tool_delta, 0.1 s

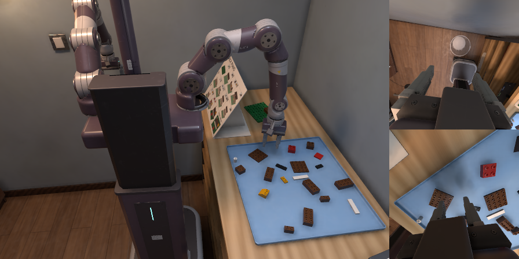R 307 813 919, 0 100 1, 97 0 -26, 44. L -461 690 1330, 0 100 0, 100 0 4, 94. Base. Camera 886, -2 62 79, 100 4 0

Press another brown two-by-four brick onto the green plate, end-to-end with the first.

R444503503499499511500 L500500500500500500500 B500500500
